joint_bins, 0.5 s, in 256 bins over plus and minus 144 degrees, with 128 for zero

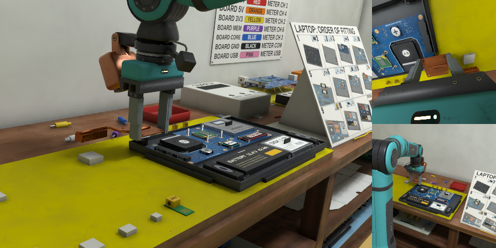R joints -1 1 109 0 71 17, 649 10 865, -1 0 -100, 27 96 0, 59. Camera 317 675 1086, 36 -90 -27, -91 -39 10

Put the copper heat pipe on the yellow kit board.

123 132 125 128 127 133 107
